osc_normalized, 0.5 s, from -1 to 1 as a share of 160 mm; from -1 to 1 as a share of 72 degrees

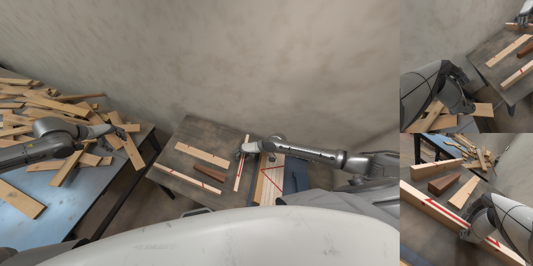R 419 -332 45, -9 6 -99, 48 88 1, 26, tips 15 29 134, 26 71 136, 6 71 136, -11 69 131. L 522 320 250, -7 -5 -100, -76 65 2, 57, tips 13 -14 134, 25 -87 136, 7 -88 136, -11 -89 131. Base. Head -10 54. Camera 126 -13 804, 57 -10 -81, -18 -98 0

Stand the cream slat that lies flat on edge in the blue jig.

[0.004, -0.001, 0.256, 0.000, 0.000, 0.000, 0.55, 0.003, 0.016, 0.000, -0.006, -0.003, 0.000, 0.000, 0.000, 0.000, 0.000, 0.006, 0.000, 0.018, -0.575, -0.228, -0.001, -0.005, 0.022, -0.10, 0.000, 0.000, 0.000, 0.000, 0.000, 0.000, 0.000, 0.000, 0.000, 0.000, 0.000, 0.000, 0.000, 0.000, 0.000, 0.000, 0.000]
